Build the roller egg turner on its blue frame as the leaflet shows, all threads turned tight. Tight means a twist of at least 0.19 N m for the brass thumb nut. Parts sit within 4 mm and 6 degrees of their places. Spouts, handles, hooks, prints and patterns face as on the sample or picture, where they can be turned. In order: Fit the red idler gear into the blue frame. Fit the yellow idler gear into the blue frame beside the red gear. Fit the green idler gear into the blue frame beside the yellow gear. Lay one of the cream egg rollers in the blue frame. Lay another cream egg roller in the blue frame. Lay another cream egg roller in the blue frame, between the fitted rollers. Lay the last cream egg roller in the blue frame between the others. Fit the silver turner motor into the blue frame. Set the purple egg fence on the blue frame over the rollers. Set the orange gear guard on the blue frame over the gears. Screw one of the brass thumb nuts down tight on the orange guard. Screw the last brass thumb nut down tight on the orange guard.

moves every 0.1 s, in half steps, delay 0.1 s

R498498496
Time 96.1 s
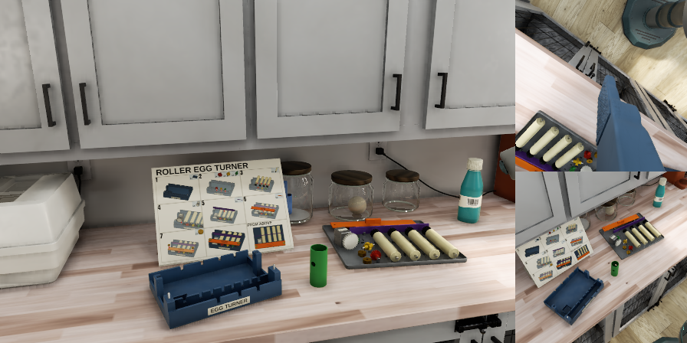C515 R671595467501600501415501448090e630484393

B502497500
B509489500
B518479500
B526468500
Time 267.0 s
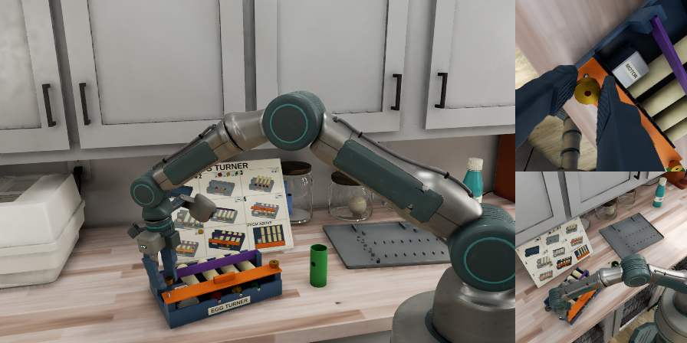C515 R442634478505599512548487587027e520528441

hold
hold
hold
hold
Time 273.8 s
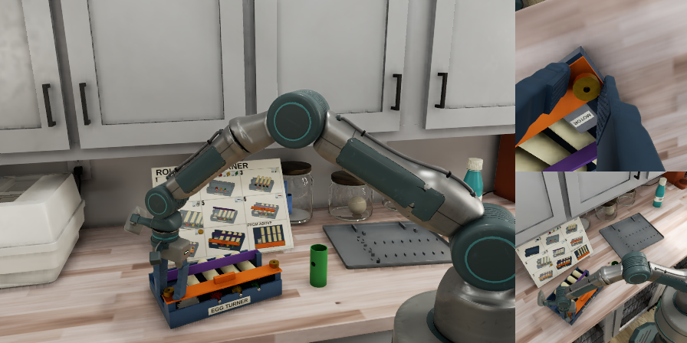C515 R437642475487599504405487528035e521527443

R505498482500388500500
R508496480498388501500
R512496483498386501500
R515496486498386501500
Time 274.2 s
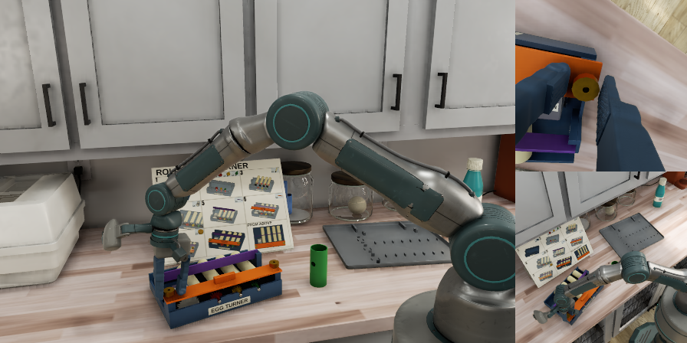C515 R438642471489599493419487442035e521528445

R517498489498388501500
R521498492500388500500
R522498494500386500500
R521496497500386500500
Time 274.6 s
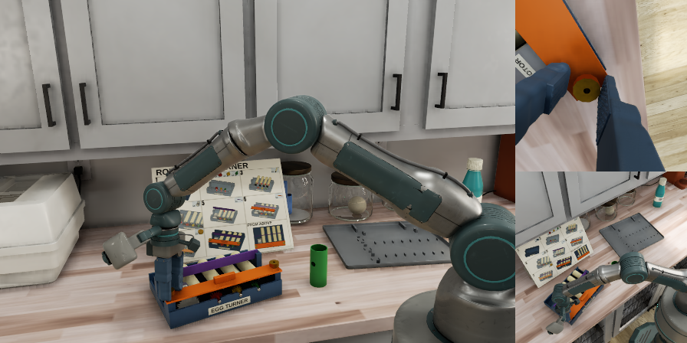C515 R441642470497599488487488402035e520531446

R521498501499388498500
R521498506499388498500
R518496509499386498500
R517496512500386500500
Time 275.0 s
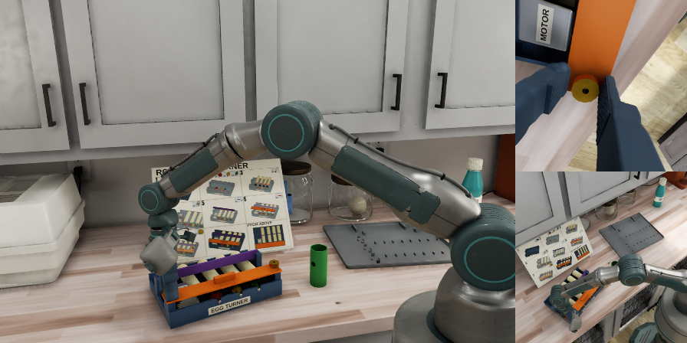C515 R444642471507599491562488423035e519533446

R515496513500388500500
R511498514500388500500
R506496517500388500500
R503498516502388499500
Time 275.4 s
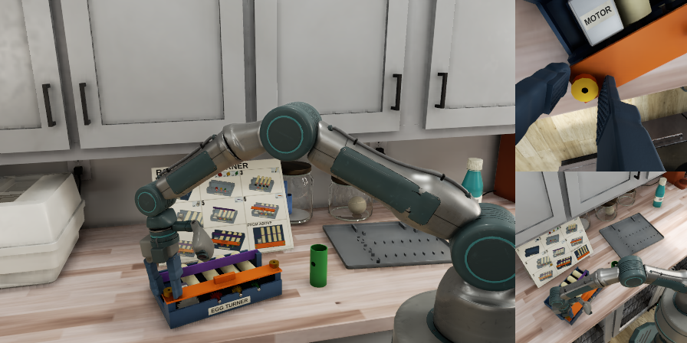C515 R446642474512599499599488492035e518533444

R501498515502388499500
R496496515502386499500
R494496514501390502500
R493496508501406502500
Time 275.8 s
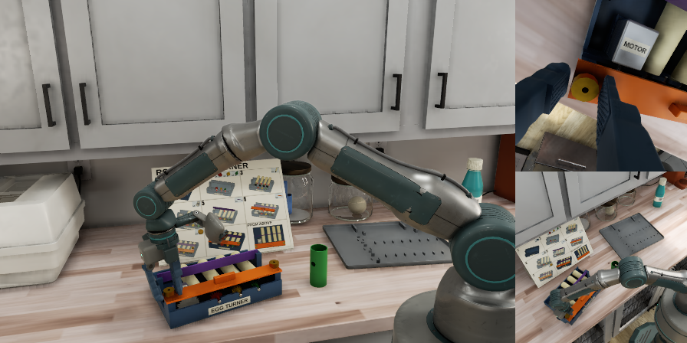C515 R444642477509599508574488566035e518532443

R493496504501426502479
R496496500502458499500
R499498498502484499500
R503498496
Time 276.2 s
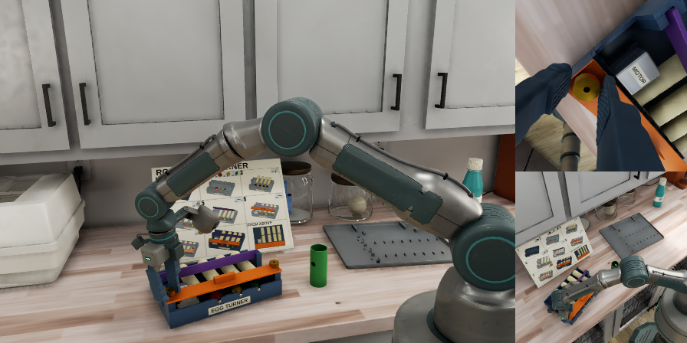C515 R443642477506599512547487588028e519531442

R504496498501506502500
R505496497499530503500
R509496496499556503500
R512496492498584501500
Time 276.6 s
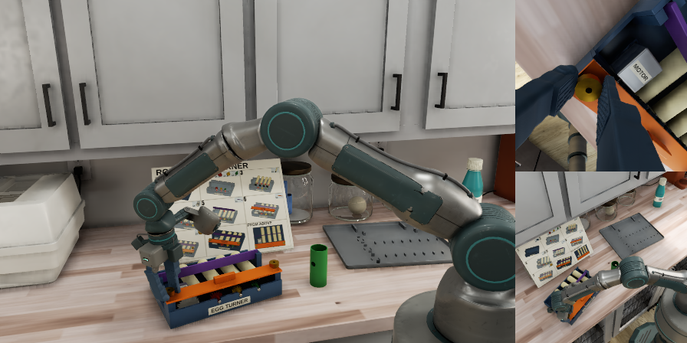C515 R444642477508599511563487577027e518532442

R511496490498602501500
R509496487499612503500
R507496488499614503500
R505496487499614503500
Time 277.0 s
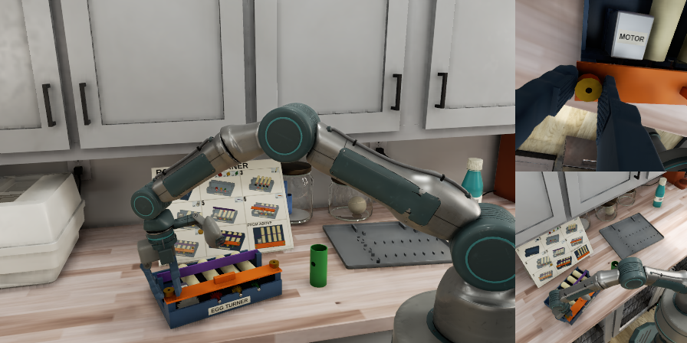C515 R445642474513599502599487511027e517534443

R502496486499614503500
R498496487501614502500
R497496488501614502500
R493496490501614502500
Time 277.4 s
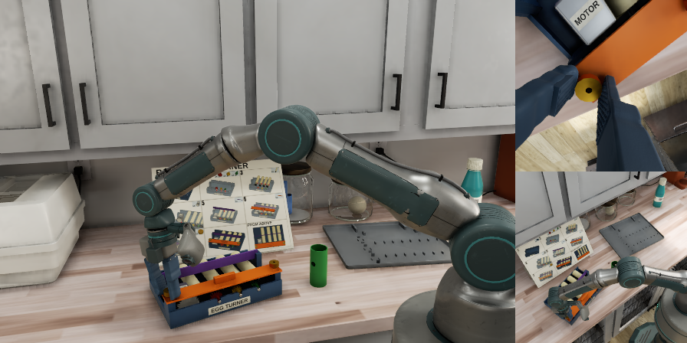C515 R444642471510599492576487436027e518535445

R492496493501614502500
R491496495501614502500
R490496498501614502500
R491496500503614501500
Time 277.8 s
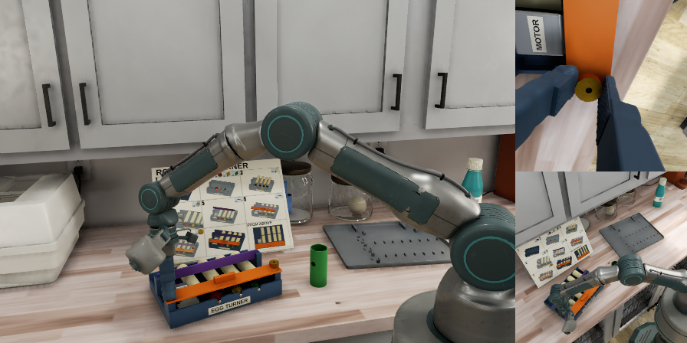C515 R441642470501599487505487401027e519533447

R491496504503614501500
R492496506503614501500
R494496510502614499500
R496496511502614499500
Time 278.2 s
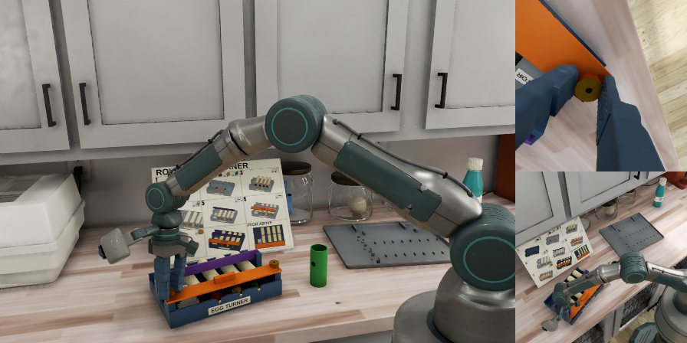C515 R439642471492599489439486422027e521530446

R497496512502612499500
R500496513502612499500
R503496514502614499500
R507496514501614497500
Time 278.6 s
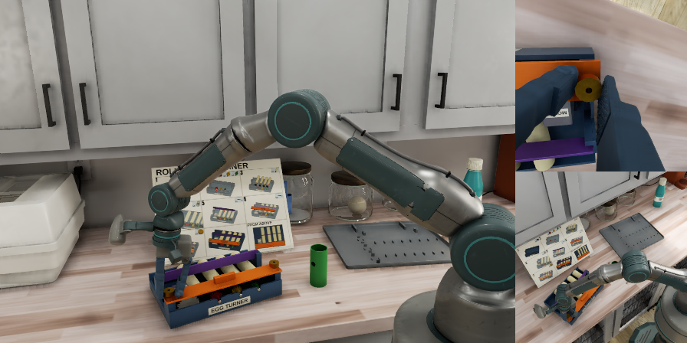C515 R437642474486599500401486501027e522527444

R509496514501614497500
R512496512501614497500
R514496511499614498500
R515496508499614498500
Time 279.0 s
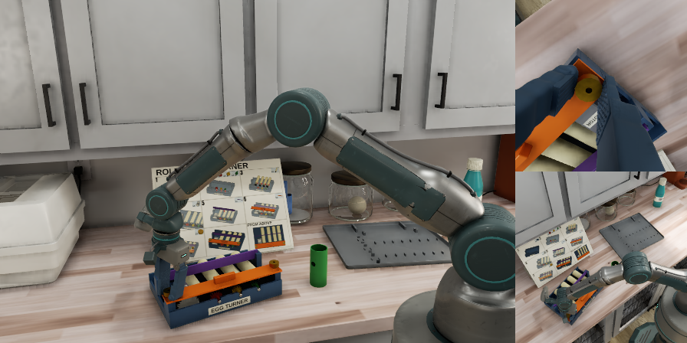C515 R438642476489599509426486566027e522526443

R516496506499610498500
R515496504499596498500
R514496502497574499500
R509496500497542499500
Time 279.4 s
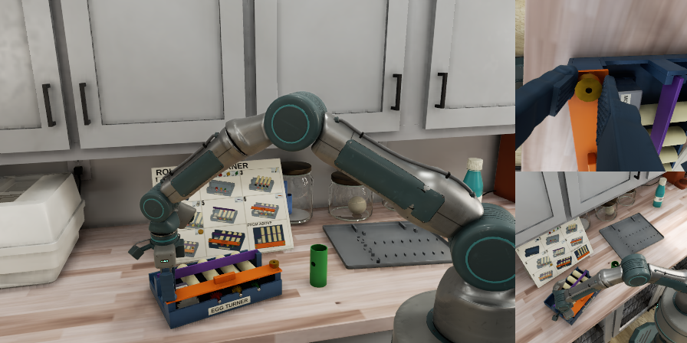C515 R441642478498599514494486599027e520528442

R506496499497516499500
hold
R504496500498500501500
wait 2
R504496498498500501510
R504496498498500501508
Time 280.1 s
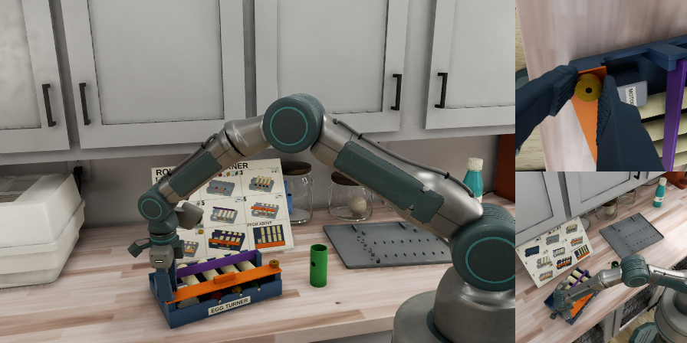C515 R441642478499599513501487599027e520529442

hold
R504496498
hold
R503496501500496500500
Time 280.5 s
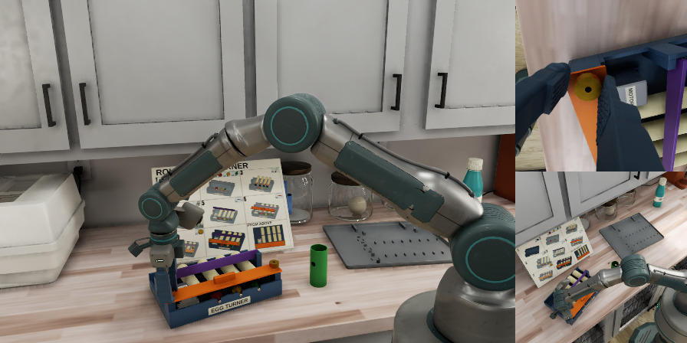C515 R441642478499599513501487599035e520529442

R502496504500490500500
R498496505500468500500
R494496501500444500500
R491496495501416502500
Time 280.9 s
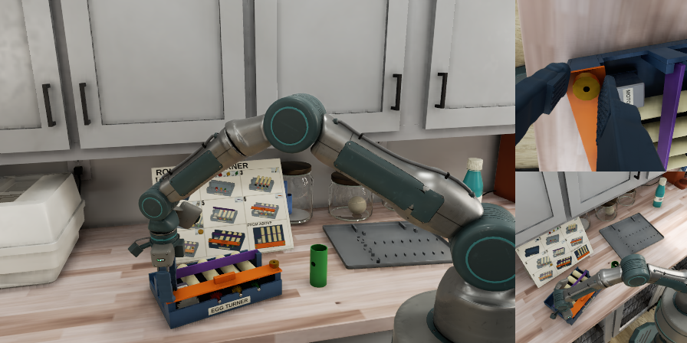C515 R440642478498599513486487598035e520529442

R489496492501398502500
R490496489500390500500
R491496486500388500500
R495498485498386501500
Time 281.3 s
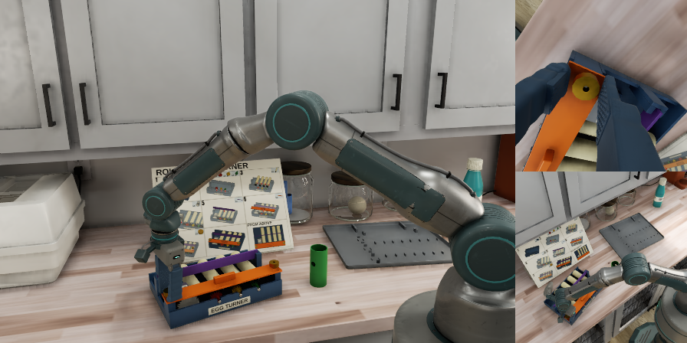C515 R438642477491599509431487571035e521528443

R498496483499386503500
R502496481499386503500
R504496480498386501500
R507498483498386501500
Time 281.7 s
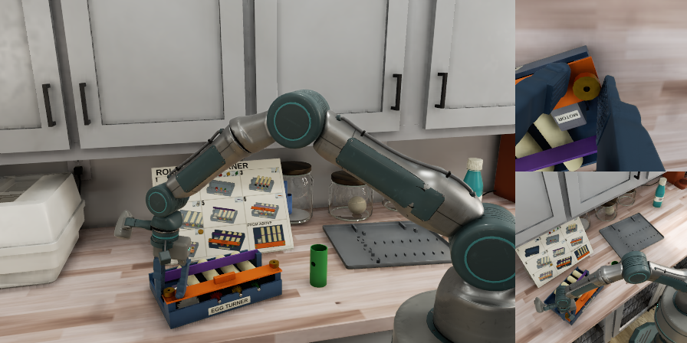C515 R437642473487599499401487489035e522528444

R510498484498388501500
R515498486500388500500
R519496489500386500500
R520496490498386501500
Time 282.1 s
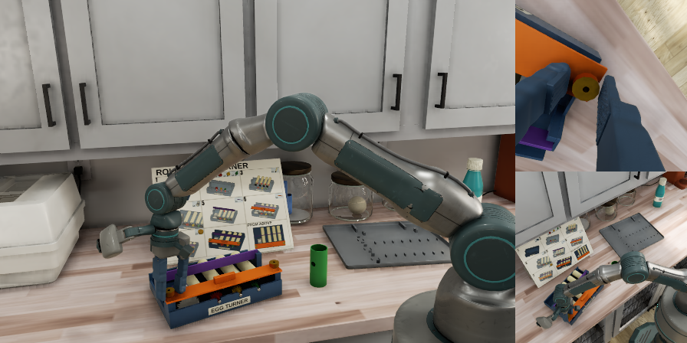C515 R438642471491599491432488427035e521529445

R520496495498388501500
R520496499500388500500
R522498500500386500500
R521498506499386498500
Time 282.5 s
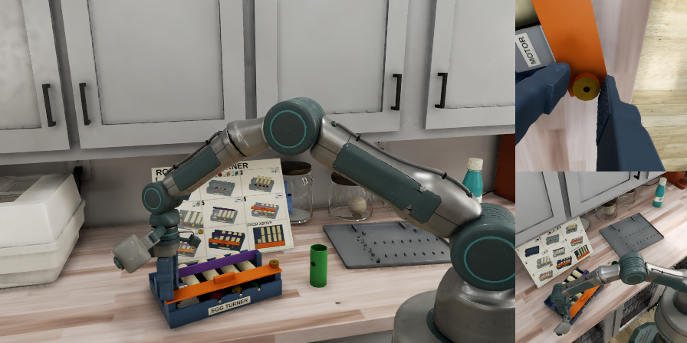C515 R442642470501599488517488402035e519532446

R520496508499388498500
R517496512500388500500
R515498513500388500500
R511498514502386499500
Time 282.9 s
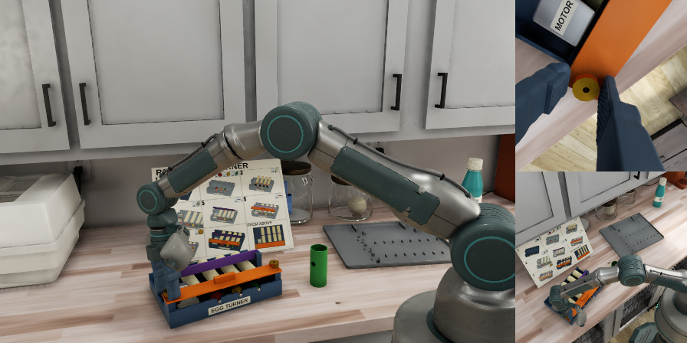C515 R445642471509599492576488437035e519533445

R506498517502386499500
R503496516500388500500
R501496515500388500500
R496496515502388499500
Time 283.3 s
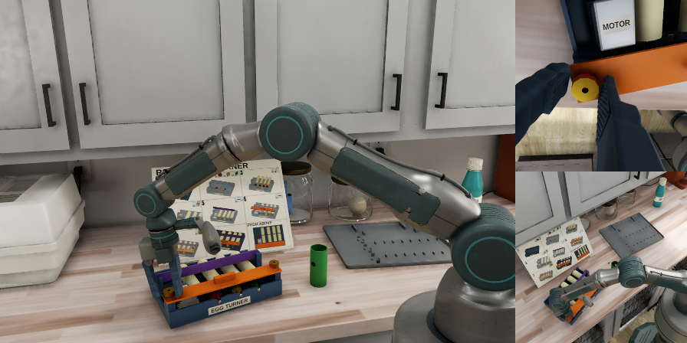C515 R446642475512599502597488522035e518533444

R494496514503390501500
R493496508501406502500
R493496504501426502480
R496498500500458500500
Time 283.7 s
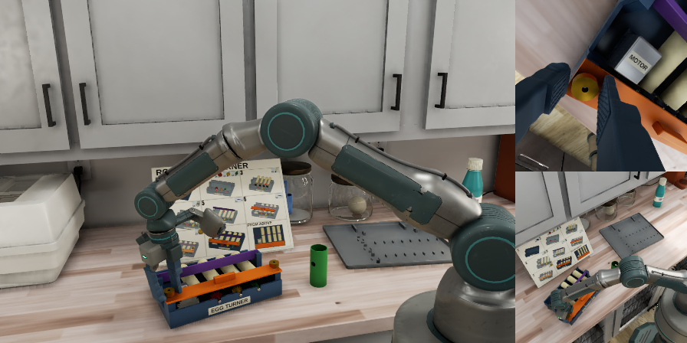C515 R444642477506599510558488581035e519531442

R498498496500484500500
hold
R504496500501506502500
R506496499501528502500
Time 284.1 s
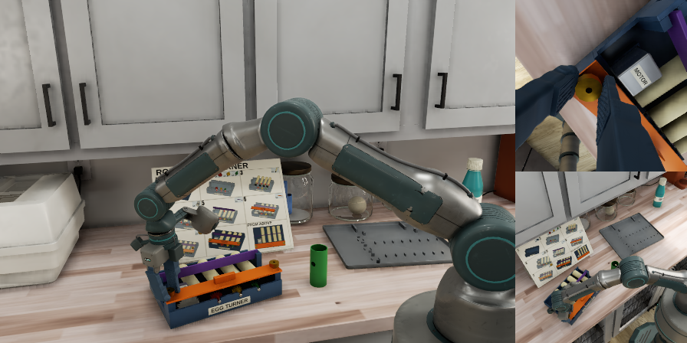C515 R443642477505599512547487587026e519531442

R509496496500556500500
R512496492500584500500
R513496489500604500500
R510494488500612500500
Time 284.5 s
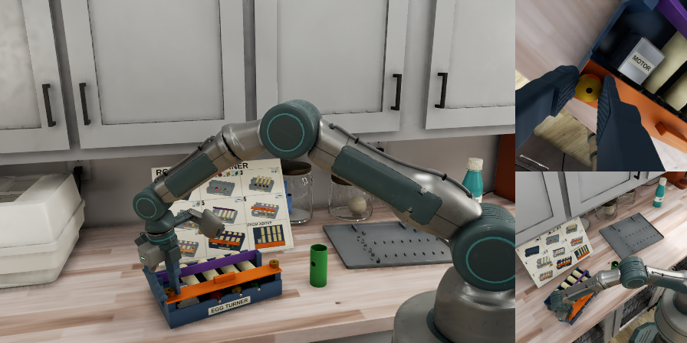C515 R444642476509599508580488558026e518533443

R509494487500614500500
R505494487500614500500
R503494488500614500500
R500494487500614500500
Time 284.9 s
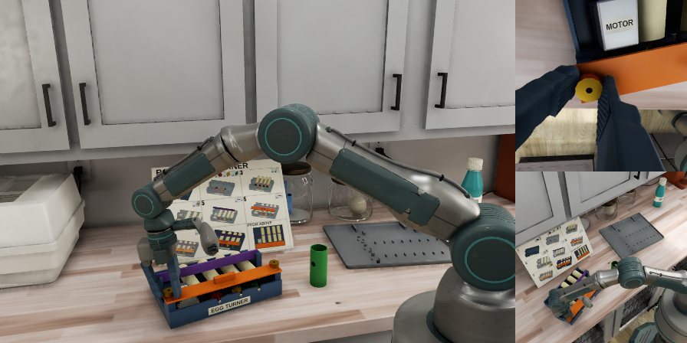C515 R445642473512599498598488481026e517535445

R497494488500614500500
R495494489500614500500
R494494492500614500500
R491494495500614500500
